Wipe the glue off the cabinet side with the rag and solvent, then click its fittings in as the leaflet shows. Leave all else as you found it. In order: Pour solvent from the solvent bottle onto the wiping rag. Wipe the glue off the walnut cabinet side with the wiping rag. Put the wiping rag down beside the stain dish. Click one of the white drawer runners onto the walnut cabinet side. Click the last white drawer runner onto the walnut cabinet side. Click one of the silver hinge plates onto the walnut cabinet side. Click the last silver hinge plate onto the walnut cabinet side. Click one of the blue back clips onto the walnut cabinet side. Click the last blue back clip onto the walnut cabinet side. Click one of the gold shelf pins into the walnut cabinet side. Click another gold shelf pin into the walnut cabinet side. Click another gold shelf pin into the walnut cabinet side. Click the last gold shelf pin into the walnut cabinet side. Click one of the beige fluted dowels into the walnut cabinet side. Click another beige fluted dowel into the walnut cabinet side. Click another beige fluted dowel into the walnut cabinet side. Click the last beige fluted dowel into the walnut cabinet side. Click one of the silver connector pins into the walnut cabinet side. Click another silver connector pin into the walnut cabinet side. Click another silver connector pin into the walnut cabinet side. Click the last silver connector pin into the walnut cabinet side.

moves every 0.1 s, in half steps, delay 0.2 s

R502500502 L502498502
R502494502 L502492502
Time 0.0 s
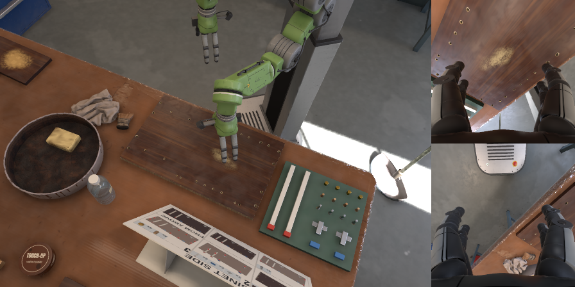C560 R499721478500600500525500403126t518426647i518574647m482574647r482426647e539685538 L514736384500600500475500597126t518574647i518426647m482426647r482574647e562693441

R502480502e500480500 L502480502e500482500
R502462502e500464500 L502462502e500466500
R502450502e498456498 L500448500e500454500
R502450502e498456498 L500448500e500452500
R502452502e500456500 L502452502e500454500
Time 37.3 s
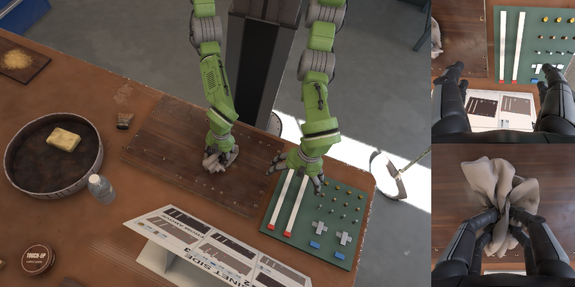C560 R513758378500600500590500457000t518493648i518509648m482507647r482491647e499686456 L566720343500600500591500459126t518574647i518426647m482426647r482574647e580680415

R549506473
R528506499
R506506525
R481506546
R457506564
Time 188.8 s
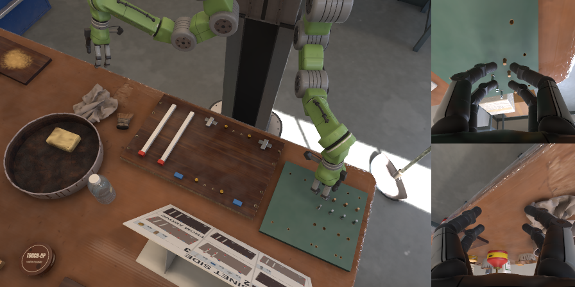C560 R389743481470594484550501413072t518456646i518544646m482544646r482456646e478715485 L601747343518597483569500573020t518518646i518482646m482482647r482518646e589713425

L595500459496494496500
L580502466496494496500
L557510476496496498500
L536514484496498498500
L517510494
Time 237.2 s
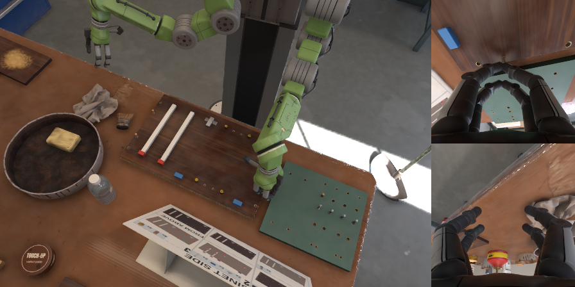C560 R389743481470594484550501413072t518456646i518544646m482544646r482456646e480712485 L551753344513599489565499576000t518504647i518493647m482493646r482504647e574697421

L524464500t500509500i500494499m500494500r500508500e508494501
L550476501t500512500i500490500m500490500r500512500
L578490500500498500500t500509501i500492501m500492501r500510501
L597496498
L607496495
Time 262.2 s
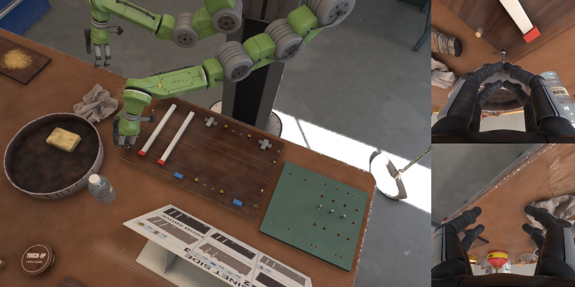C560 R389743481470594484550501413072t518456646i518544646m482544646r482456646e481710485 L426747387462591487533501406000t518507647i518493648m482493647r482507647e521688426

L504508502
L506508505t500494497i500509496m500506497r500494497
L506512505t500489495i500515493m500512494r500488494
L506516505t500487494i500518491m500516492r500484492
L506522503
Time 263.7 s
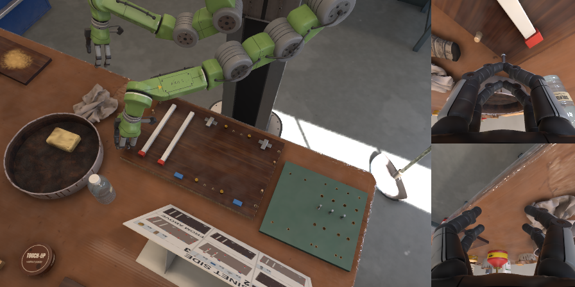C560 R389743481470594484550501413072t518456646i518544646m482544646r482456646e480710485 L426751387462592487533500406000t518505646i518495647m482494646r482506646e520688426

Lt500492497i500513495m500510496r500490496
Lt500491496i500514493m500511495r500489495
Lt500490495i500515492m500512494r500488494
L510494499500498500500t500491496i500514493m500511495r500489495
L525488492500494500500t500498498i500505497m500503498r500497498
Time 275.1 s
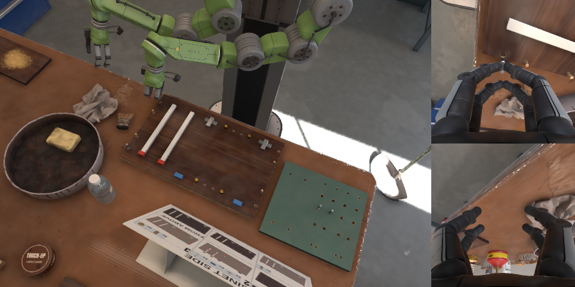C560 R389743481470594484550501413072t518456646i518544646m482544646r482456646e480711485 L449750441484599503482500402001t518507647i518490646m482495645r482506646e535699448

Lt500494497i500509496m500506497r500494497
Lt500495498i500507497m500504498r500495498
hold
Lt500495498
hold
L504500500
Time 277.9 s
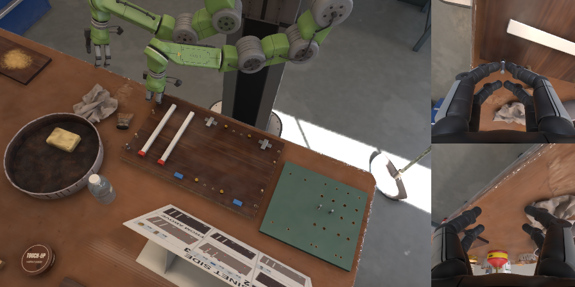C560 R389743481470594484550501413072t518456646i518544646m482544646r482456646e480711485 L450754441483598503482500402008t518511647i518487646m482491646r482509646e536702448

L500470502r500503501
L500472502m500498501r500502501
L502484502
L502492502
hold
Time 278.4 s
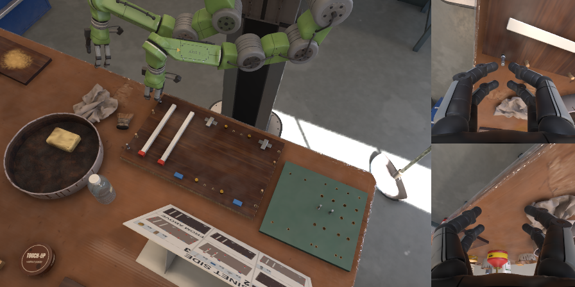C560 R389743481470594484550501413072t518456646i518544646m482544646r482456646e480711485 L449749441483598503482500402016t518516647i518484646m482484646r482515647e536700448

hold
Lt500496500i500502500m500503500r500497500
Lt500494500i500504500m500506500r500495500
L502500500t500494500r500495500
Lt500494500i500504501m500506500r500495500
Lt500494500i500504501m500506500r500495500
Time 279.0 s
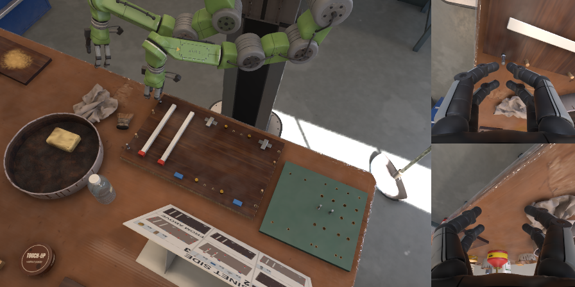C560 R389743481470594484550501413072t518456646i518544646m482544646r482456646e480711485 L449748441483598503482500402009t518511647i518486646m482487647r482513647e536700448

Lt500495500i500505500m500506500r500495500
L502500502i500506500r500495500
L504504502t500498499i500504499m500503499r500497499
L504508502t500494497i500509496m500509496r500492496
L504512500t500495498i500507497m500507497r500493497
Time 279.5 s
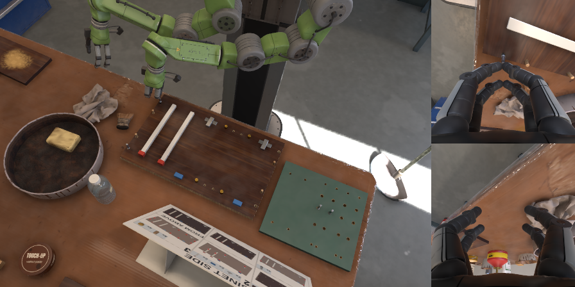C560 R389743481470594484550501413072t518456646i518544646m482544646r482456646e480711485 L449749441483598503482500402000t518505647i518491647m482493647r482507647e536700448

L504516500t500493497i500509496m500509496r500491496
L506520501i500510496m500510496r500491496
L506524501
L508532501
L508536501
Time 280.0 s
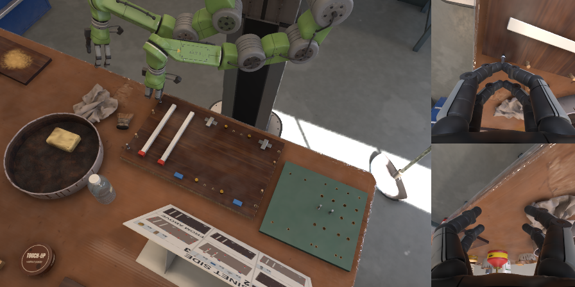C560 R389743481470594484550501413072t518456646i518544646m482544646r482456646e480711485 L449750441482598503482500402000t518503646i518492647m482495647r482506647e536701448

L508530501
hold
L506518501
L504506500
L502496500
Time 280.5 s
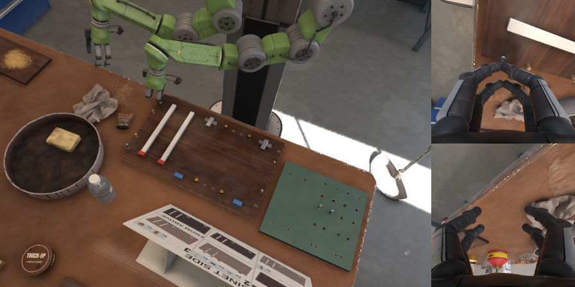C560 R389743481470594484550501413072t518456646i518544646m482544646r482456646e480711485 L449752441482598503482500402000t518503645i518491647m482495647r482506647e536701448

L500488500
L502488500
Li500511495m500511495r500489495
Lt500492496i500512494m500512494r500488494
Li500513494m500513494r500487494
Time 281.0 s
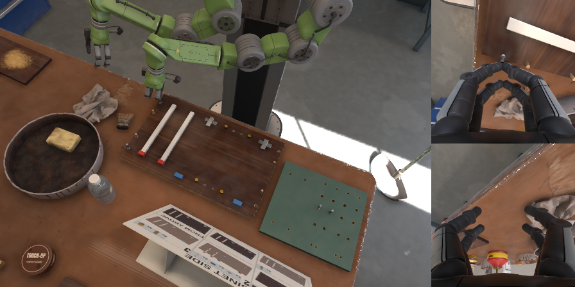C560 R389743481470594484550501413072t518456646i518544646m482544646r482456646e480711485 L449750441483599503482500402000t518504646i518492647m482495647r482506647e536700448

L502496500t500491496i500514494m500514493
L509488495500496500500t500496498i500509496m500508496r500492496
L521480488500492500500t500505499i500499498m500497498r500502498
L545484470500484500500t500511500i500492500m500490500r500509500
L569492453500476500500t500511500m500490500r500509500
L587498441500468500500i500493501
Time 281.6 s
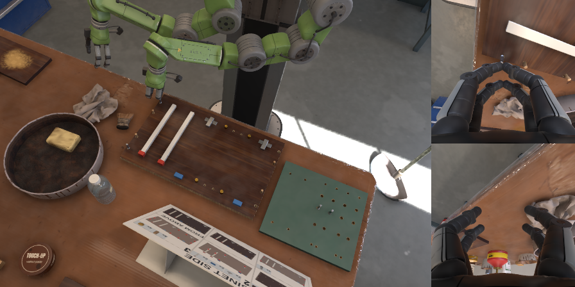C560 R389743481470594484550501413072t518456646i518544646m482544646r482456646e480711485 L451748440483598503485500401000t518505646i518493646m482494646r482507646e537700448

L593498437500464498500
L595500435500464498500
L593500433500464498500
L593500433500464498500
L595500433500464498500
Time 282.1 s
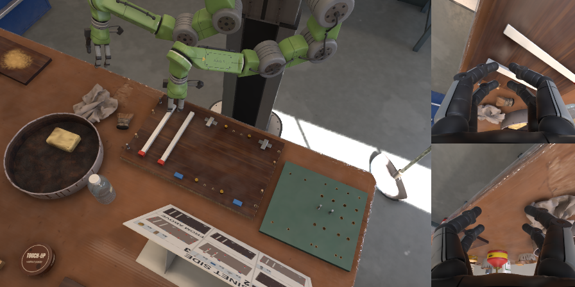C560 R389743481470594484550501413072t518456646i518544646m482544646r482456646e480711485 L471747425482598498512500401016t518516646i518484647m482484646r482515646e555705446

L595500433498464498500
L595500433498464498500
L595500433500464498500e548508505
L595500433500464498500e544508504
L595500433498464498500e536504506
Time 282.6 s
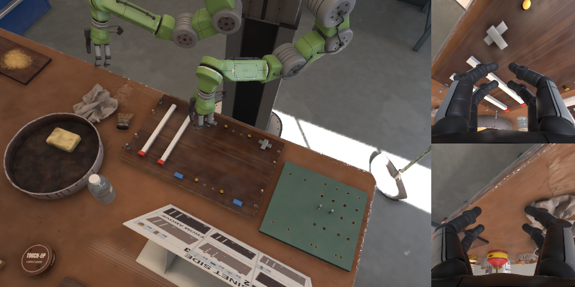C560 R389743481470594484550501413072t518456646i518544646m482544646r482456646e480711485 L495747407483598493542501409016t518516646i518484647m482484646r482516646e571707446

L595498433498464498500e531500507
L595500433500464498500e526500505
L595500433500464498500e520502502
L595500433498462498500
L593498433498462500500
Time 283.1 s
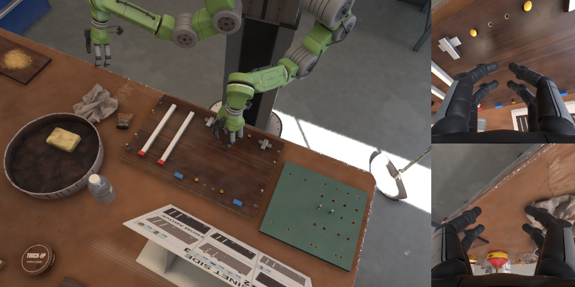C560 R389743481470594484550501413072t518456646i518544646m482544646r482456646e480711485 L516747392486598489566501425016t518516646i518484647m482484646r482516646e580708447

L595498433498464500500
L595500433500464498500
L593500433500464498500
L594500431498464498500
L595500431498464498500
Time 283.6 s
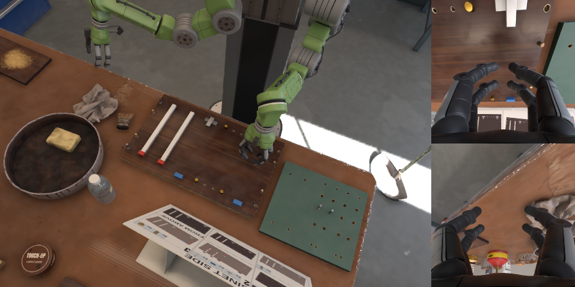C560 R389743481470594484550501413072t518456646i518544646m482544646r482456646e480711485 L542746372491599485588501453016t518516646i518484647m482484646r482516646e584708446

L595500433498464498500
L595498433498464498500
L594498431498464498500
L594498431498464500500
L595498433498464500500
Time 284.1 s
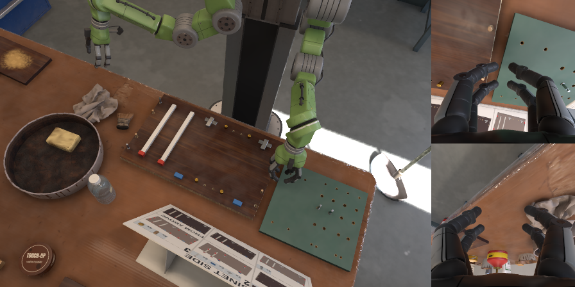C560 R389743481470594484550501413072t518456646i518544646m482544646r482456646e480711485 L566747355497599484598501482016t518516646i518484647m482484646r482516646e585707437

L595498433498464498500
L593498433498464498500
L589498437498464498500
Re500498500 L582498442498466498500e524492442
L563500454498472500500
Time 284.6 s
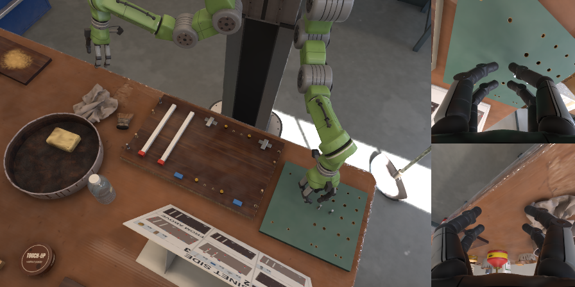C560 R389743481470594484550501413072t518456646i518544646m482544646r482456646e480711485 L590747337502599484599500514016t518516646i518484647m482484646r482516646e589703422

L543504468498480500500
L530512481498488498500
L521518488
L513512493
hold
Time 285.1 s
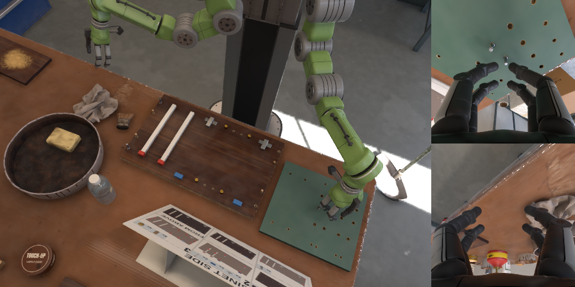C560 R389743481470594484550501413072t518456646i518544646m482544646r482456646e480711485 L604748326506599485594500535016t518516646i518484647m482484646r482516646e593701411

hold
hold
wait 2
L498498502
hold
hold
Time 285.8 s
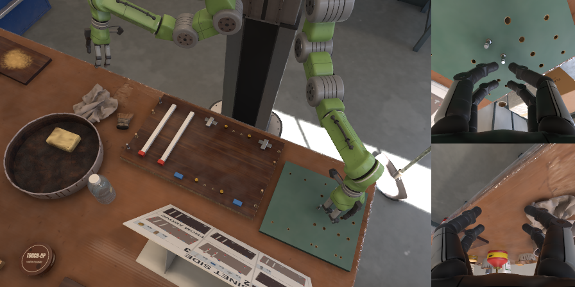C560 R389743481470594484550501413072t518456646i518544646m482544646r482456646e480711485 L606750325506599484594500535016t518516646i518484647m482484646r482516646e594702410

hold
Re502490500 L500514502e500498504
L500530502
L502534504
L502526502
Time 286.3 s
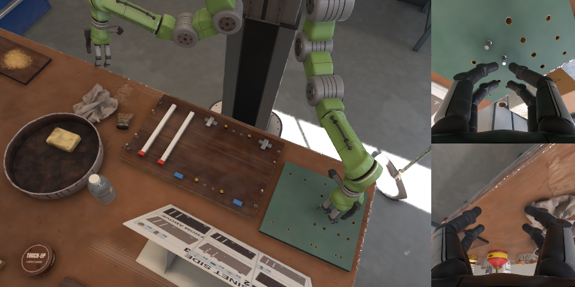C560 R389743481470594484550501413072t518456646i518544646m482544646r482456646e480710485 L605750325506599484594500535016t518516646i518484647m482484646r482516646e593702411

L502512502
hold
L500498502
hold
Lt500498500i500503500m500502500r500498500
Lt500496500i500505500m500505500r500496500
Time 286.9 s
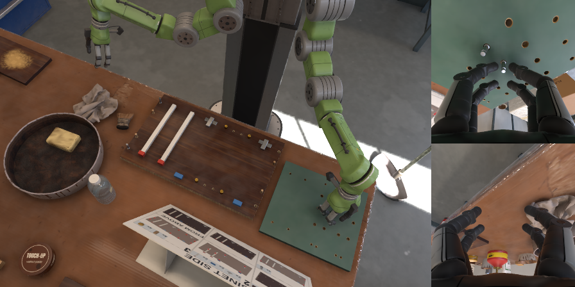C560 R389743481470594484550501413072t518456646i518544646m482544646r482456646e481709485 L606756325506599484594500535016t518516646i518484647m482484646r482516646e593704411

Lt500496500
Lt500496500i500505500m500505500r500496500
Lt500496500i500505500m500505500r500496500
Lt500496500i500505500m500505500r500496500
Lt500501500i500501500m500505500r500496500
Lt500501500i500500499m500504500r500496500
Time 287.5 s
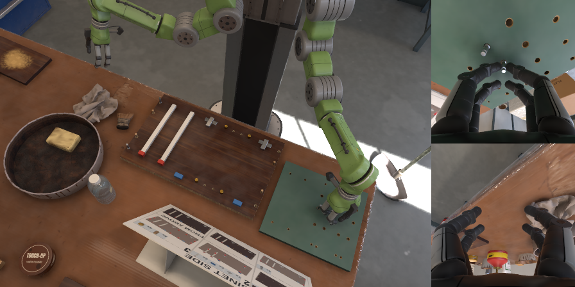C560 R389743481470594484550501413072t518456646i518544646m482544646r482456646e481709485 L605756325506599484594500535005t518511647i518490647m482490647r482511646e593704411

Lr500496500
Lt500494498i500507497m500505497r500496498
Lt500490496i500514495m500511494r500490495
Lt500488495i500518492m500516492r500486492
L500496502
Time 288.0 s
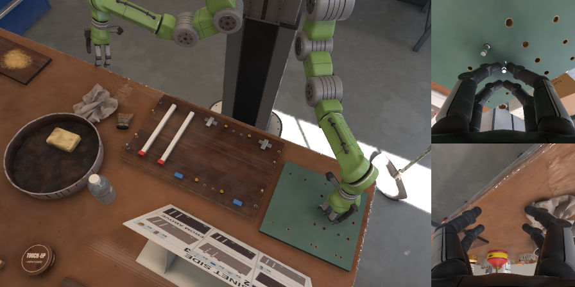C560 R389743481470594484550501413072t518456646i518544646m482544646r482456646e481709485 L605756325506599484594500535005t518511647i518491646m482494647r482507647e593704411

L500480502m500514493
L498460502t500490496i500514494m500512494r500489495
L484440502t500494497i500509496m500507496r500494497
L463432504t500495498i500508497m500505497r500495498
L433446507m500506497
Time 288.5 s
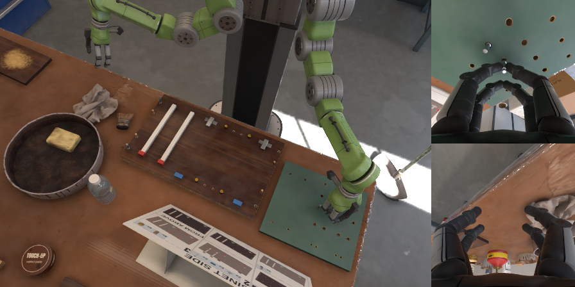C560 R389743481470594484550501413072t518456646i518544646m482544646r482456646e481709485 L605752325506598484594500535002t518510646i518492646m482495646r482506646e593702411

L409470509t500493497i500510496m500508497r500492497
L395488509500502500500t500491497i500512495m500510496r500491496
L392494511t500490496i500513494m500511495r500489495
L392498511t500492497i500512495m500510496r500491496
L393498509t500493497i500510495m500508496r500492496
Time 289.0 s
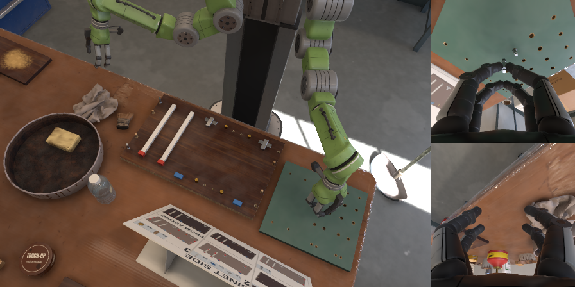C560 R389743481470594484550501413072t518456646i518544646m482544646r482456646e481709485 L587741327507598484594499535002t518510647i518492647m482495646r482507646e587697412

L393498509t500494497i500509496m500506497r500494497
L392500511500502502500t500495498i500508497r500495498
L398506510
L409516509m500506498
L433530507t500493497i500510496m500507497r500493497
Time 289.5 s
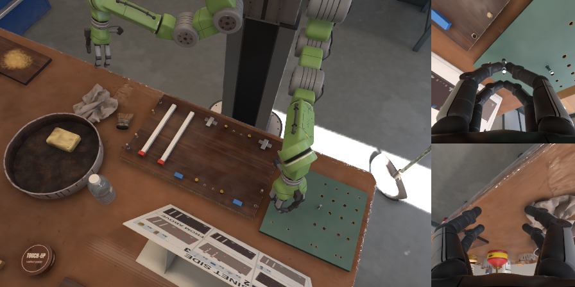C560 R389743481470594484550501413072t518456646i518544646m482544646r482456646e481709485 L559741329507598483594499534002t518510647i518492647m482495646r482507646e576695412

L459544506t500494497i500509496m500506497
L482542502
L496532502
L502516502t500495498i500508497r500494498
L504506502m500506498
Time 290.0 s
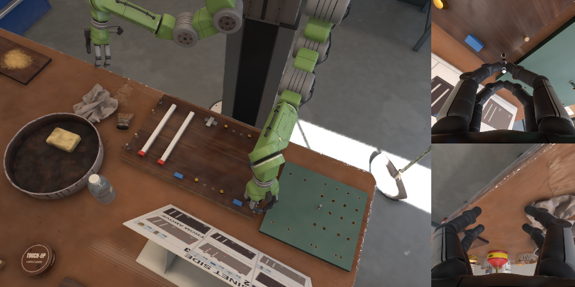C560 R389743481470594484550501413072t518456646i518544646m482544646r482456646e481709485 L543749331507598484594499534002t518510646i518492647m482495646r482507646e570697411

hold
hold
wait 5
L502504500502500502500
L502508498504500502500
L502510498504500502500
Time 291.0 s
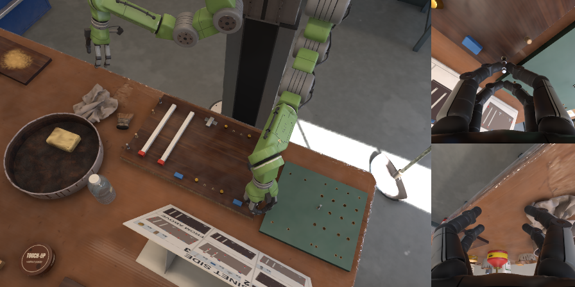C560 R389743481470594484550501413072t518456646i518544646m482544646r482456646e481709485 L543752331506598483594500534003t518511647i518492647m482495646r482507646e570698412

L502508500
L502508502
L502510504
hold
L504506502t500494498i500510496m500507497r500493497
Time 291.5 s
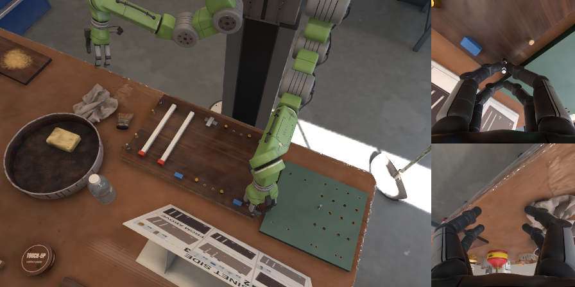C560 R389743481470594484550501413072t518456646i518544646m482544646r482456646e481709485 L543754330505599486594501534003t518510647i518492647m482495646r482507646e570698411

Lt500493498i500512495m500509496r500491496
Lt500492497i500513494m500511495r500490495
Lt500493497i500510495m500508496r500492496
L502502502t500498499i500503499m500503499r500497499
L502500502t500501500i500499500m500499500r500501500
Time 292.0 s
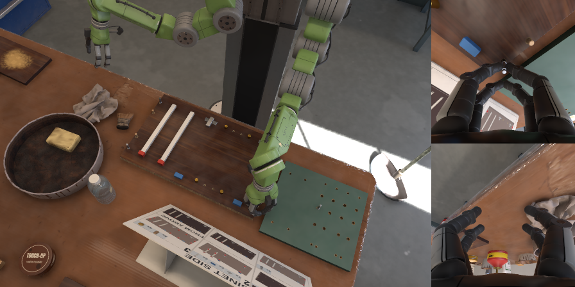C560 R389743481470594484550501413072t518456646i518544646m482544646r482456646e481709485 L543755331505599485594501534002t518510647i518492646m482495646r482507646e570698411

L500498502t500502500i500498500m500498500r500502500
Lt500502500i500498500m500498500r500502500
Lt500502500i500498500m500497500r500502500
L502496500t500505500i500494500m500493500r500506500
L504486500t500504500i500494500m500492500
L504474500t500501500m500493500r500505500
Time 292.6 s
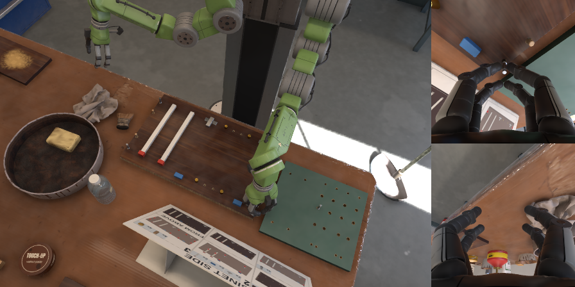C560 R389743481470594484550501413072t518456646i518544646m482544646r482456646e481709485 L543755331505599486594500534007t518513647i518490646m482493646r482510646e570698411

Re500498500 L504470500e498496496
L502474500
L502484500
hold
hold
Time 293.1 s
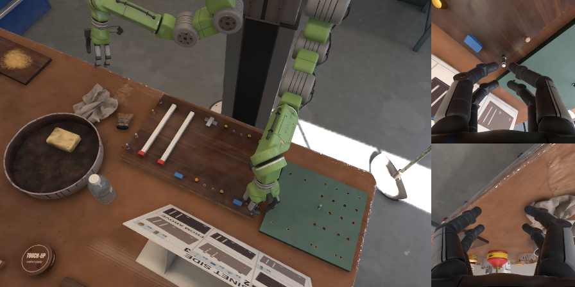C560 R389743481470594484550501413072t518456646i518544646m482544646r482456646e481709485 L544749331505599485594501534015t518516647i518484647m482484646r482515646e570697410

hold
Lt500495500i500505500m500504500r500496500
L502500502
Lt500494500i500505500m500504500
Lt500495500i500505500m500505500r500496500
Lt500495500i500505500r500496500
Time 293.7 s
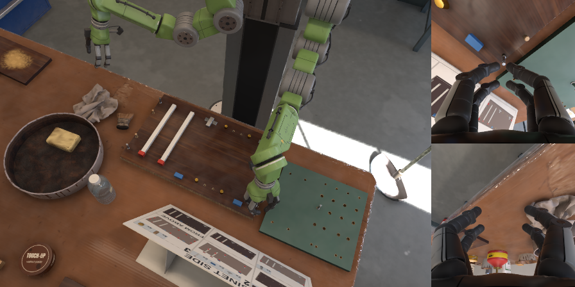C560 R389743481470594484550501413072t518456646i518544646m482544646r482456646e481709485 L544749331505599486594500534007t518511647i518488647m482487646r482513646e570697410

Lt500495500i500505500m500505500r500496500
L502502500i500505500m500505500r500496500
L502508500m500505500r500496500
L502510502t500498499i500503499m500501500r500499500
L502512504t500495498i500508497m500505498r500495498
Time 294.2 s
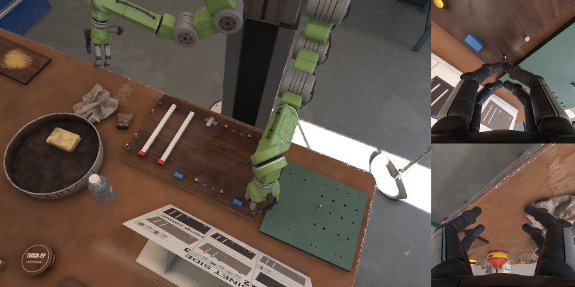C560 R389743481470594484550501413072t518456646i518544646m482544646r482456646e481709485 L544749330505599486594500534000t518506647i518492647m482493647r482508646e570697410

L503518506t500492497i500511495m500509496r500492496
L504524504r500492496
L504528504m500508496
L506534505
L505534507
